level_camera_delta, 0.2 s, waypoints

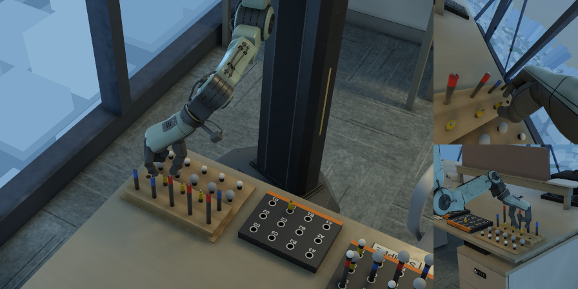R -133 1125 1106, -7 100 -1, -98 -7 -18, 14, tips 19 33 148, 21 79 150, 8 53 90, -13 48 80. Camera 1204, 0 68 73, 100 0 0

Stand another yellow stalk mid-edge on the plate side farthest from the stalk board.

R500508500500500500497t500503500i500497500m500500500r500500500
